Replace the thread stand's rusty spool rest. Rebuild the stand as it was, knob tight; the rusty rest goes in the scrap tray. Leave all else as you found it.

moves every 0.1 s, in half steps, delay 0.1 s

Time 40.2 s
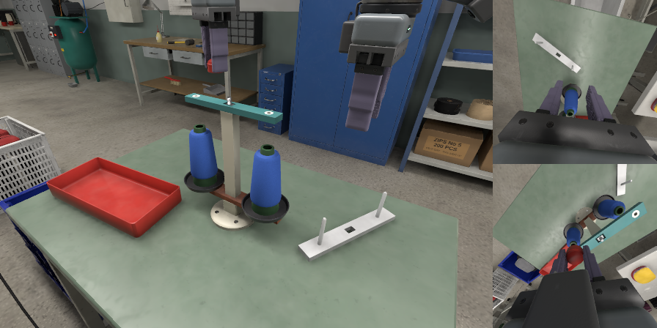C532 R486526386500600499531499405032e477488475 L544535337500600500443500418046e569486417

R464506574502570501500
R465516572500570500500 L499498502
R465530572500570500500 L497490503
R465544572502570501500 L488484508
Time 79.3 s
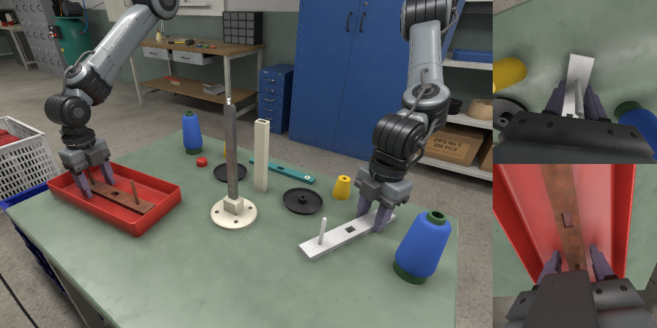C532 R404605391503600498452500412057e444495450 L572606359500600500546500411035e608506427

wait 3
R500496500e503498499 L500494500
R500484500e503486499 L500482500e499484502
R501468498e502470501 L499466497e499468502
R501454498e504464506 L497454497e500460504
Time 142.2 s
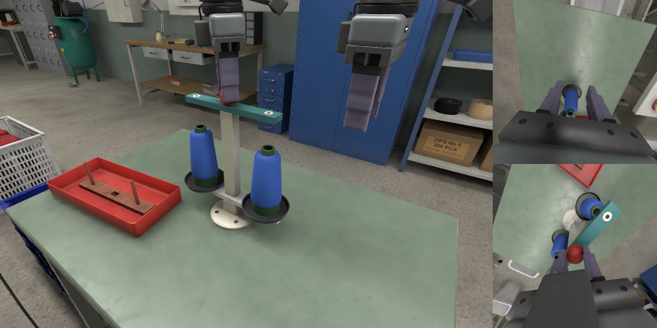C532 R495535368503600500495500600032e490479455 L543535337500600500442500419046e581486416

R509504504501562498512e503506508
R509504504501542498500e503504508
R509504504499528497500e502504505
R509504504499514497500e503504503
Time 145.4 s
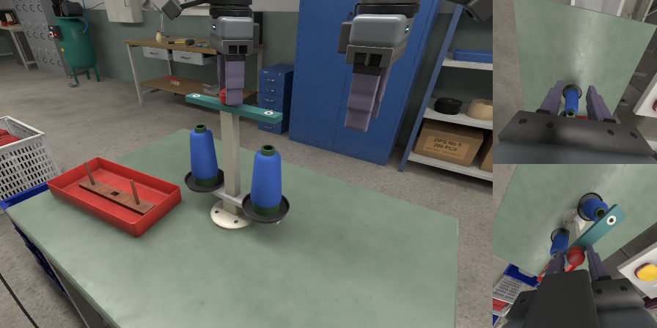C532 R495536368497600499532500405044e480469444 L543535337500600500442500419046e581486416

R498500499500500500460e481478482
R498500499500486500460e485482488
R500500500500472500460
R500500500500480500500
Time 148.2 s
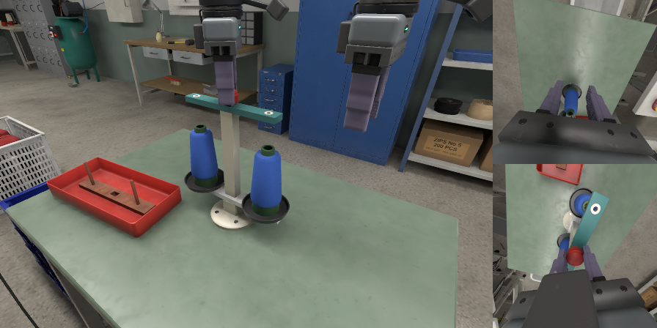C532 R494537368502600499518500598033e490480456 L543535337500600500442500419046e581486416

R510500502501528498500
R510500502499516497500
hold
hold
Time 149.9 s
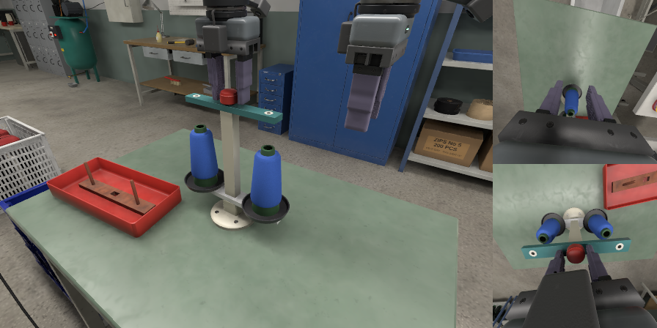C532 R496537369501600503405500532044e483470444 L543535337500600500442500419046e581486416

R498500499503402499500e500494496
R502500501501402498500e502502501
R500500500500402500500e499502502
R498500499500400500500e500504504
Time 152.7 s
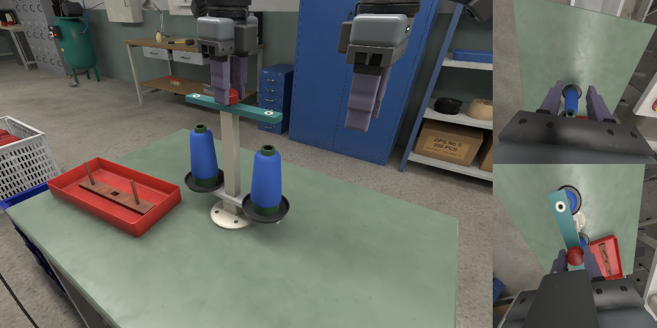C532 R495536368498600503423500437032e487474449 L543535337500600500442500419046e581486416

R503502508500600500500
R503502508500600500500
R505502509501600498500
R505502509503600499500
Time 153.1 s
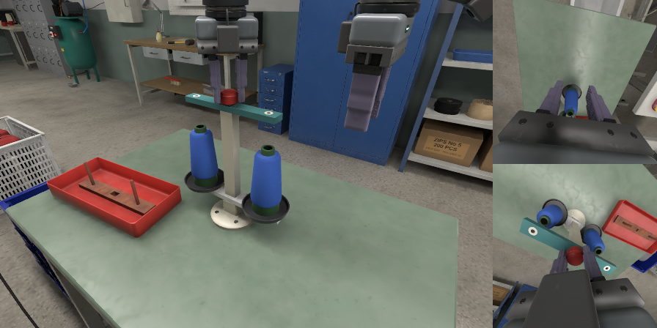C532 R495536368500600502400500508032e490478454 L543535337500600500442500419046e581486416

R507502509503600499500e508506507
R508502507501600498500e504500501
R508502507501600498500e504500501
R509502506501600498500e503502503
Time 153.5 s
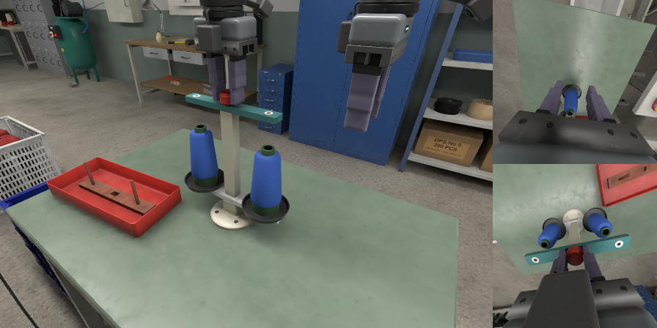C532 R494536368502600501434500575032e490479455 L543535337500600500442500419046e581486416

R510502506501600498500e506506507
R510502506501596498500e505506509
R509502504501582498500e505506509
R509502504499564497512e503506508
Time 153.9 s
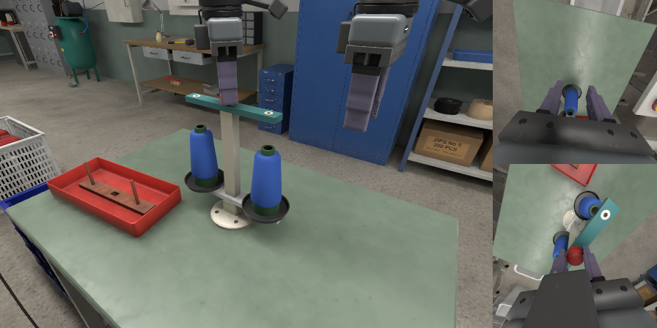C532 R494537368502600500501500600032e490479456 L543535337500600500442500419046e581486416

R509502504499544497500
R510502502501528498500
R510502502500514500500
hold
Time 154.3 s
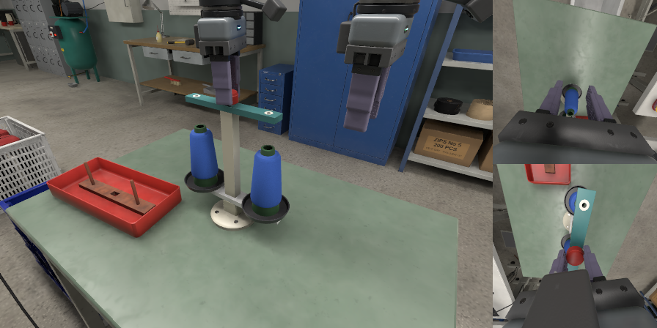C532 R496537368503600499531500595044e491480457 L543535337500600500442500419046e581486416

hold
hold
hold
R500500500501458498500
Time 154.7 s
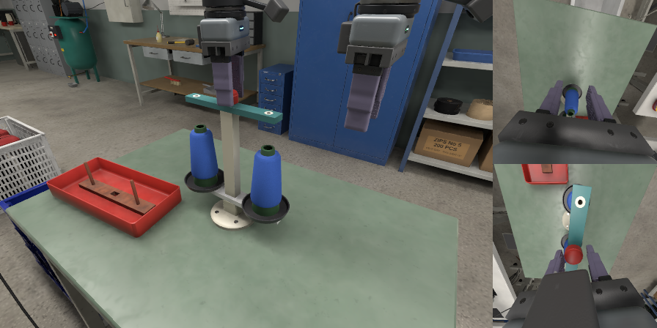C532 R496537368503600499532500595044e490480457 L543535337500600500442500419046e581486416

R500500500501416498500
R500498500500402500500e487480473
R499500502500400500500
R497500501500402500500
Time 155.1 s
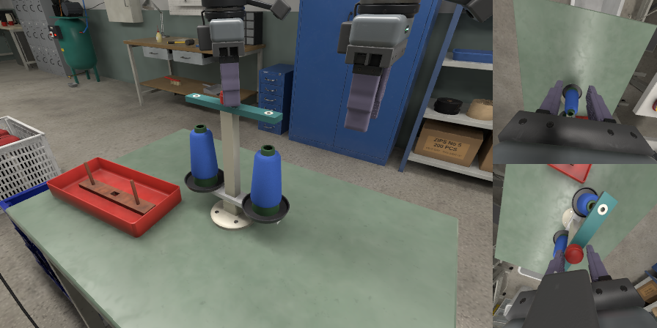C532 R496537368503600501472500596044e488477452 L543535337500600500442500419046e581486416

R499500502500402500500
R500500500500402500500e477468465
R500500500500402500500
R498498499503402499500e482472474
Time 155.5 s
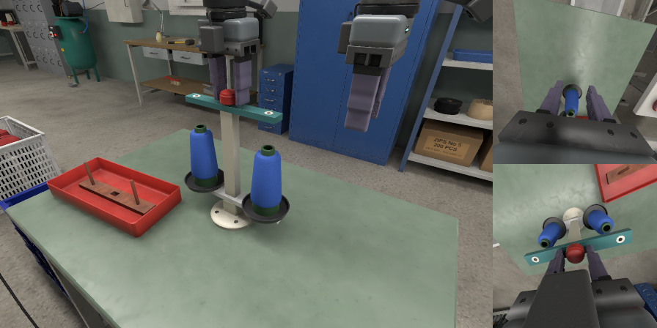C532 R496537369501600502413500549044e483471446 L543535337501600500442500419046e581486416

R499500502503402499500e494486487
R500500500500402500500e498496495
R500500500500402500500e498500499
R498500499500402500500e500500500
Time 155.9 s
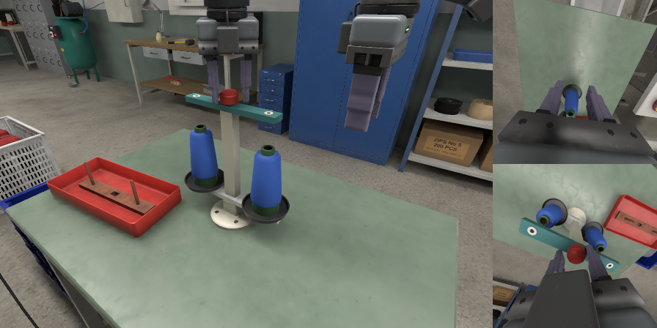C532 R495537369499600503403500476044e482469444 L543535337500600500442500419046e581486416

R500500500500402500500e500504504
R498500499500402500500e500504504
R500500500500402500500e497502503
R498500499500400500500e497502503
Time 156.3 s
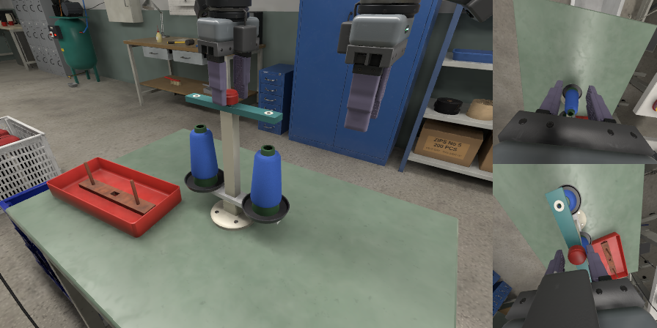C532 R495537369498600502446500416044e482469444 L543535337500600500442500419046e581486416

R499500497500400500500e498504506
R501500498500406500500e502506507
R503500499500416500500e497502503
R500500500500448500500e488492493
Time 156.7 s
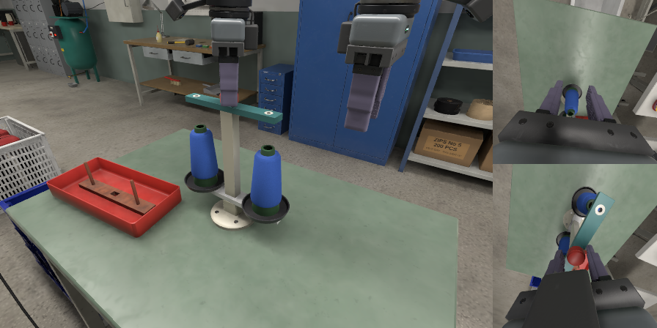C532 R495537368497600500517500401044e481470445 L543535337500600500442500419046e581486416

R500500500500482500500e482484486
Re481480484
R500500500500500500460e481478484
R498498499500486500460e485482488
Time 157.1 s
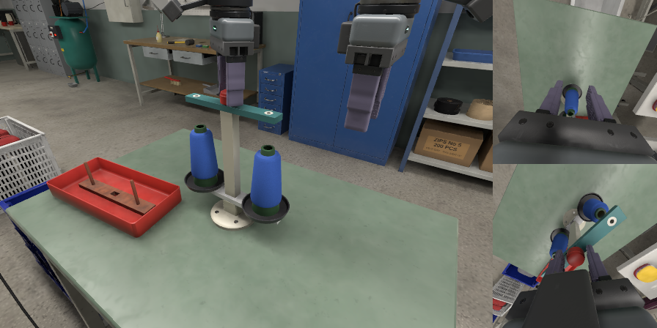C532 R495537368497600499532500405044e477466442 L543535337500600500442500419046e581486416

R498498499500472500460
R500502500500480500500
R500500500500498500466
R499500502500518500500
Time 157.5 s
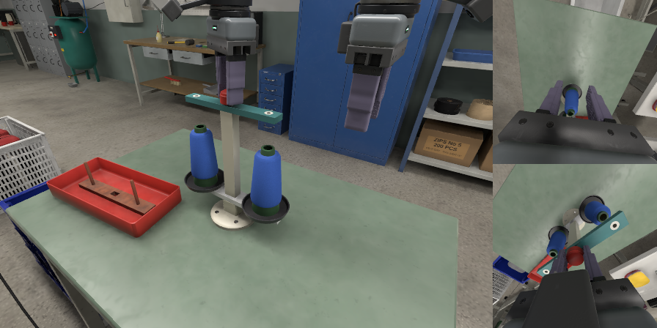C532 R495537368497600498544500410032e476465441 L543535337500600500442500419046e581486416

R499500502500538500500
R499500502500564500500
R501500503500586500500e525522514
R501500503500596500500
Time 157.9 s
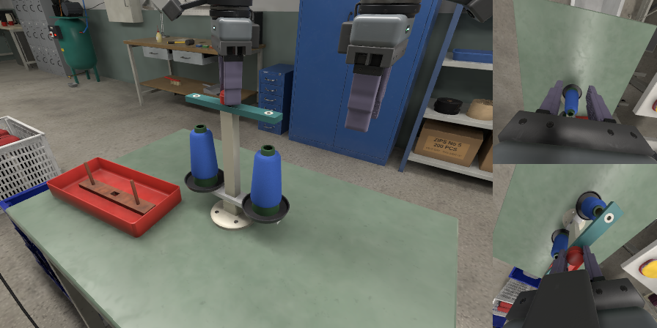C532 R495537368496600500509500400032e479467443 L543535337500600500442500419046e581486416

R500502504500600500500
R500502504500602500500
R502502507500602500500
R502502507500600500500
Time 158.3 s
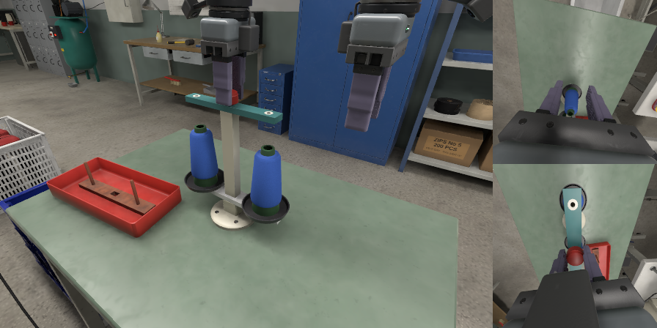C532 R495537368497600502438500422032e485472447 L543535337500600500442500419046e581486416

R502502507500600500500
R503502508500600500500
R503502508500602500500
R505502509501602498500
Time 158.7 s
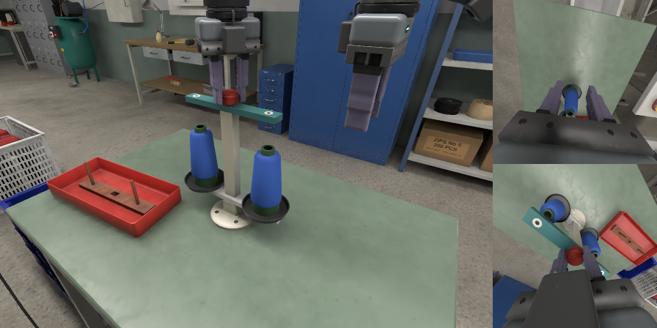C532 R495537367499600503401500486032e488477452 L543535337500600500442500419046e581486416

R505502509501600498500
R507502509503600499500e512510513
R508502507503600499500e507504505
R508502507501600498500e505502504
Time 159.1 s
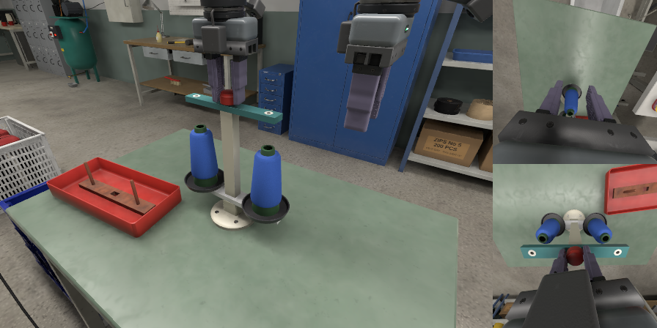C532 R495537368501600502419500559032e490479455 L543535337500600500442500419046e581486416

R508502507501600498500e505502504
R510502506501600498500e504504506
R510502506501600498500e506506507
R511502504501586498500e505506509
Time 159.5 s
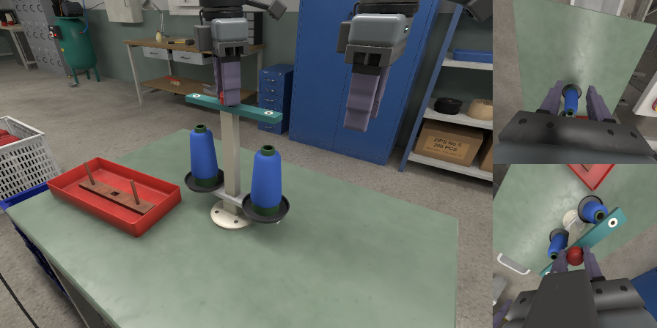C532 R494537368502600500482500598032e490479456 L543535337500600500442500419046e581486416

R509502504499566497512e505504509
R509502504499546497500
R510502502499530497500
R510502502499516497500
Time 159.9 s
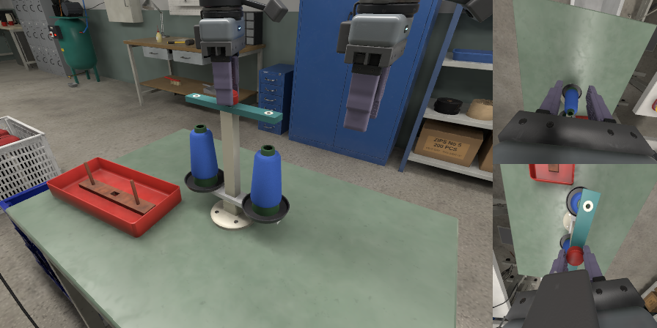C532 R494537368502600499527500596032e490480457 L543535337500600500442500419046e581486416

hold
hold
hold
hold
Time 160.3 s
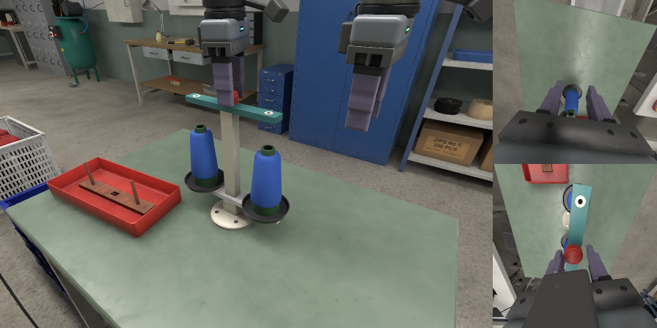C532 R496537368503600498531501595044e491480457 L543535337500600500442500419046e581486416

R502500501500458500500
R500500500500416500500e490484477
R498498499500402500500
R497498501502402501500
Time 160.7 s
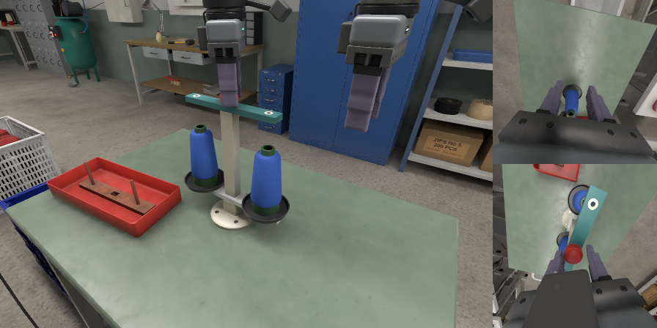C532 R496537368503600499490501600044e489478454 L543535337500600500442500419046e581486416

R499500502502402501500
R500500500500402500500
R500500500501402498500e477470467
R499500502503402499500
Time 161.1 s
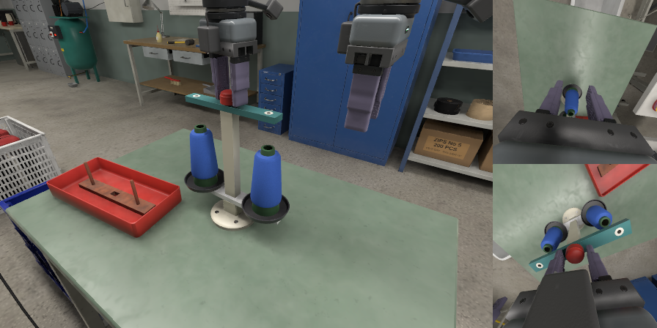C532 R496537368502600502424500565044e485473447 L543535337500600500442500419046e581486416

R498498499500402500500
R500500500500402500500e489484485
R499500502502404501500e498496495
R499500502502402501500e501498498
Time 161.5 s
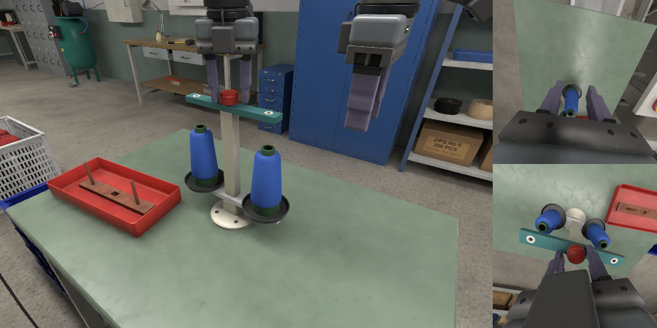C532 R495537369500600503400500494044e482469444 L543535337500600500442500419046e581486416

R498500499500402500500e499500502
R498500499501402498500e497502501
R500502500500402500500e499504502
R501500498500402500500e499504504
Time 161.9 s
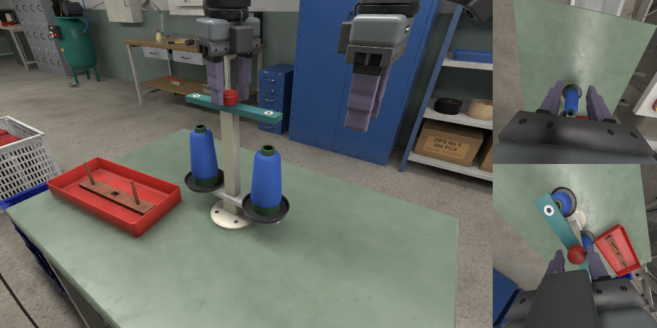C532 R495537369498600503431500427044e482469444 L543535337500600500442500419046e581486416

R500500500500402500500e500506506
R500500500500402500500e497506507
R500500500500404500500e500506506
R501498498500414500500e500504506
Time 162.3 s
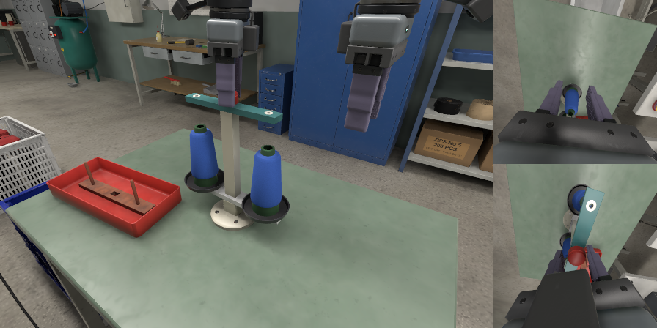C532 R495537369497600500500500400044e481470445 L543535337500600500442500419046e581486416

R501500498500448500500
R501500498500482500500e488490491
R498500499500494500460e486486486
R498500499500482500460e487488490
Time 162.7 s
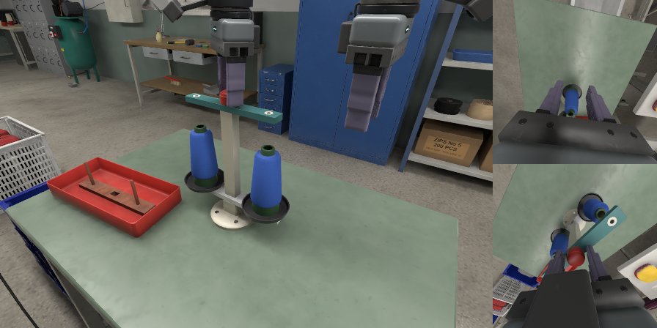C532 R495537368497600499532500405044e479469444 L543535337501600500442500419046e581486416

R500500500500472500460
hold
R499500502500504500466
R499500502500524500500
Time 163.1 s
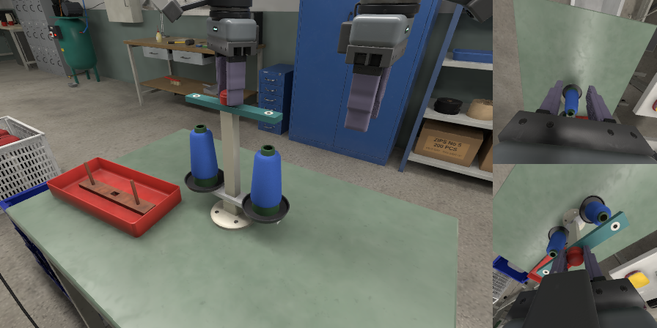C532 R495537368497600498544500410033e478468443 L543535337500600500442500419046e581486416

R499500502500546500500
R499500502500572500500
R499500502500592500500
R500500504500600500500
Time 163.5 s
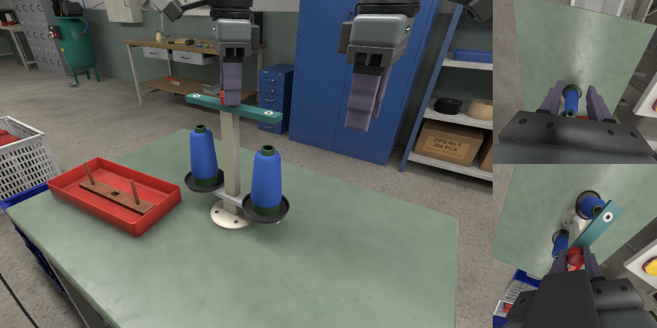C532 R495537368496600500503500400033e482470445 L543535337500600500442500419046e581486416

R500500504500600500500
R500500504500600500500
R500500506500602500500
R502500507500602500500
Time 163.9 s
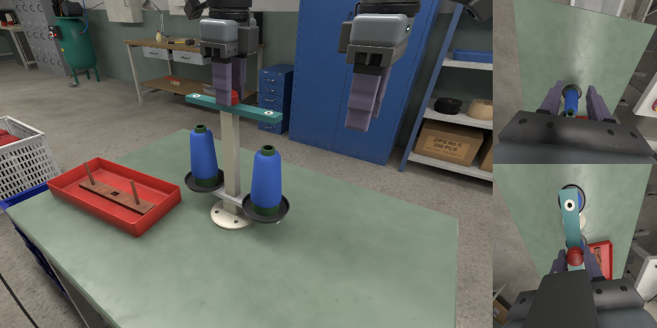C532 R495537368497600502434500425033e486475450 L543535337500600500442500419046e581486416

R503500508500602500500
R503500508500600500500
R505500509500600500500
R505500509503602499500
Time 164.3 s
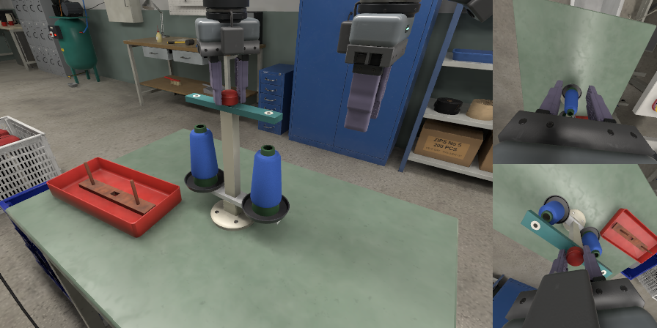C532 R495537367500600502400500492033e489478454 L543535337500600500442500419046e581486416

R507500509503602499500e510506508
R507500509503600499500e504500501
R507500509503600499500e504500501
R510500508501600498500e504502501
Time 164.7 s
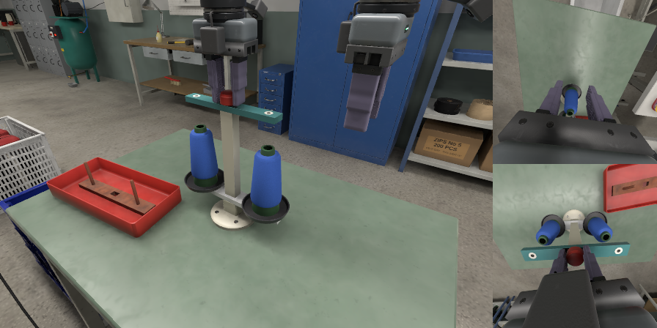C532 R494537368501600502423500563033e490479455 L543535336500600500442500419046e581486416

R510500508501602498500e505504504
R510500506501602498500e508506507
R511500504501596498500e507506509
R511500504499578497500e505506509
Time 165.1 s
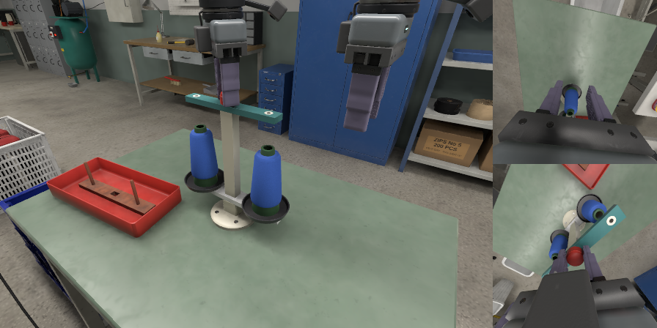C532 R494537368502600500488500599033e490480456 L543535337500600500442500419046e581486416

R511500504499560497511e506504507
R512500503499542497500
R510500502499526497500
R510500502499514497500
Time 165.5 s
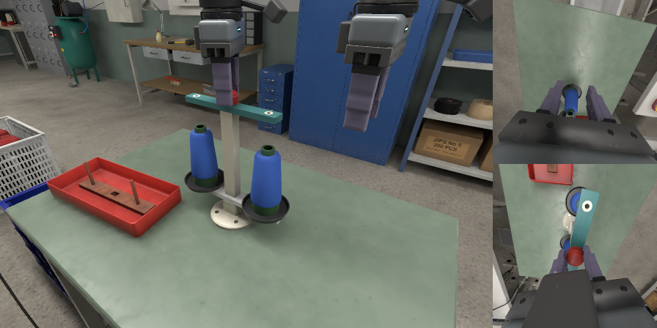C532 R494537368502600499528500596033e490480457 L543535337500600500442500419046e581486416

hold
hold
hold
hold
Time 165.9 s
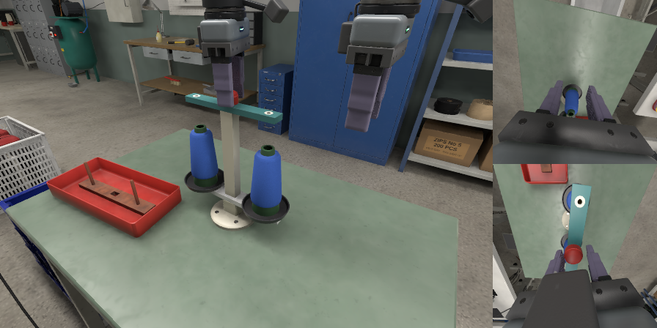C532 R496537368503600499532500595044e491480457 L543535337500600500442500419046e581486416

hold
R500500500500456500500
R500500500500414500500
R500498500500402500500e487480473
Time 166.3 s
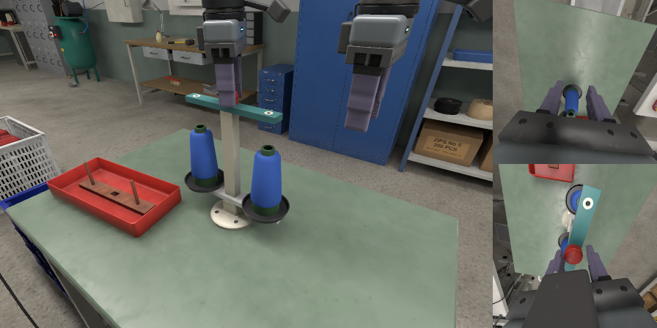C532 R496537368503600500500500600044e490479455 L543535337500600500442500419046e581486416

R499500502500402500500
R499500502500402500500
R499500502502402501500
R500500500502402501500e477470465
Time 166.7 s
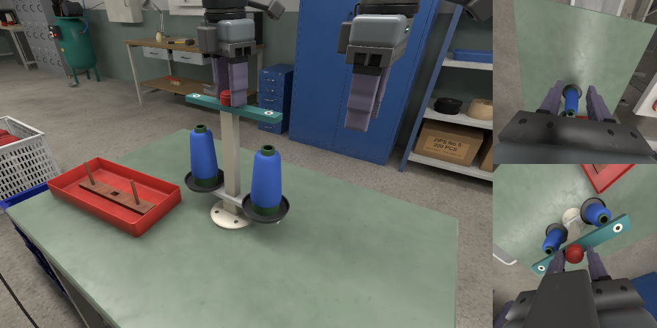C532 R496537369502600502430500572044e486474450 L543535337500600500442500419046e581486416

R499498497501404498500
R498498499501404498500
R499500502500402500500e484478481
R499500502500402500500e495490491
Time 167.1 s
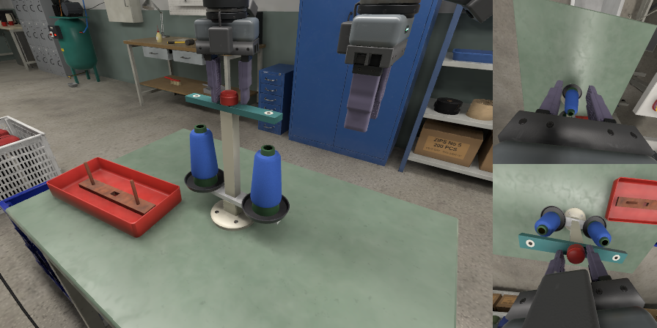C532 R495537369500600503400500504044e481468444 L543535337500600500442500419046e581486416

R500500500502402501500e501498498
R500500500502402501500e501500498
R501500498500402500500e501504503
R498500499500402500500e500504506
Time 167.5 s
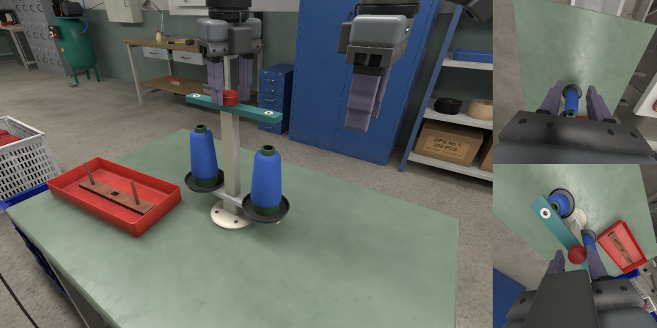C532 R495537368498600502425500434044e482469443 L543535337500600500442500419046e581486416

R500502500500402500500e500504506
R500500500500402500500e499504504
R500500500500400500500e499506504
R499500497500404500500e500506506
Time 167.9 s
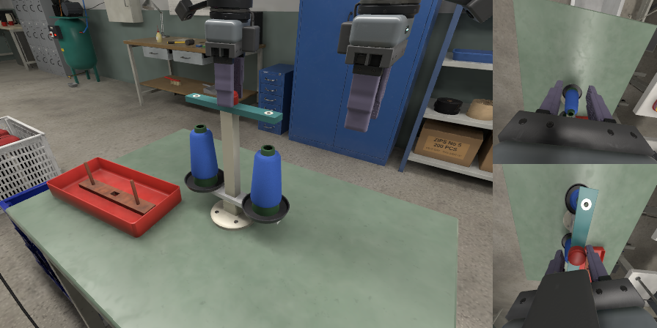C532 R495537369497600500491500400044e481470445 L543535337500600500442500419046e581486416

R501500498500416500500e497502503
R501498498500448500500
R498500499500482500500e488488491
R498500499500494500460e485484488
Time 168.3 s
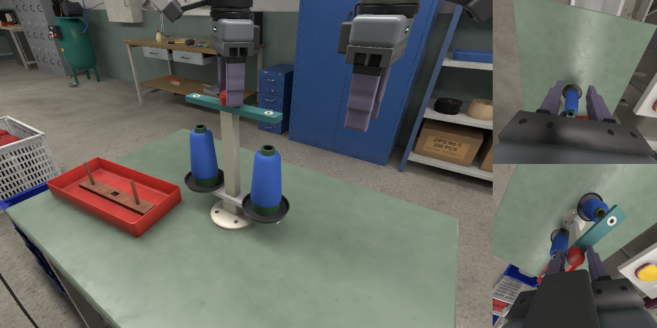C532 R495537368497600499532500405044e479469444 L543535337500600500442500419046e581486416

R500500500500484500460e487486490
R502500501500472500460
hold
R498500499500502500467
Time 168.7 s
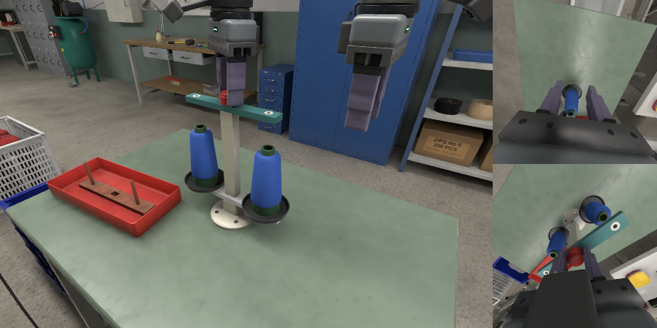C532 R495537368497600498545500411032e477467443 L543535337500600500442500419046e581486416

R498500499500524500500
R497500501500544500500
R499500502500568500500
R499500502500588500500
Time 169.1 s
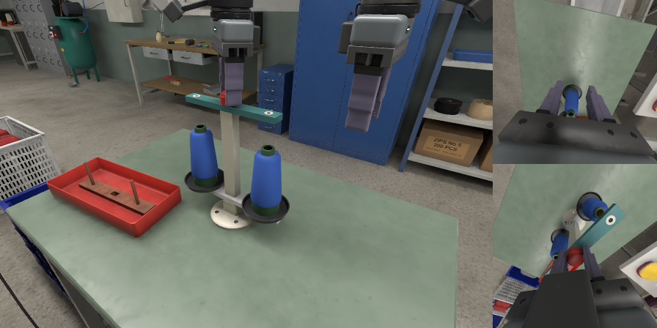C532 R495537368496600500513500401032e480468444 L544535337501600500442500419046e581486416

R499500504500598500500
R499500504500600500500
R500500506500600500500
R500500506500600500500
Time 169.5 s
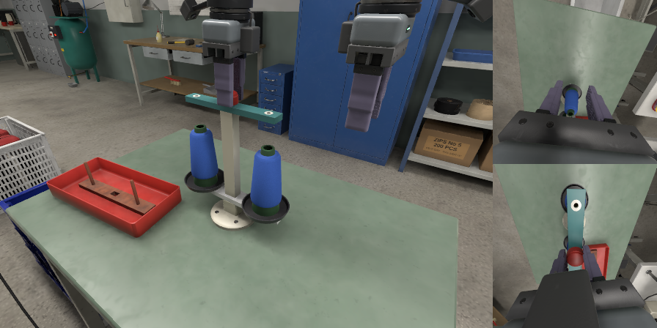C532 R495537368497600502442500418032e485472447 L543535336500600500442500419046e581486416

R501500509500600500500
R501500509500600500500
R503500510500600500500
R504500510503600499500
